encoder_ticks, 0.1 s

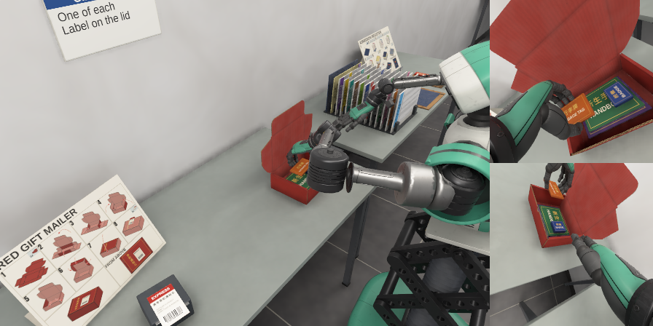R joints 106 87 -106 118 93 -51 -10, 446 -302 149, -5 -4 -100, 79 62 -6, 30, tips 55 104 74, 27 143 97, 5 154 102, -18 145 98, -40 123 85. L joints 102 27 -106 100 54 -65 83, 545 3 134, 1 -3 -100, -100 6 -1, 50, tips 15 -14 124, 21 -80 125, 4 -80 125, -12 -78 122, -28 -77 109. Torso joints 251. Base. Camera 62 977 930, 50 -63 -59, -81 -59 -6
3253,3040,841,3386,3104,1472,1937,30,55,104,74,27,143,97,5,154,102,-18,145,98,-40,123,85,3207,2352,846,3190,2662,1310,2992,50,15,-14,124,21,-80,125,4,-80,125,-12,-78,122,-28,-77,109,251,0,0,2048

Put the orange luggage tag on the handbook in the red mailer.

3253,3040,841,3386,3104,1472,1938,29,55,104,74,27,143,97,5,153,102,-18,145,98,-40,122,85,3171,2275,841,3091,2651,1345,2981,35,14,-30,122,21,-71,124,4,-77,124,-12,-76,121,-28,-77,109,251,0,0,2048
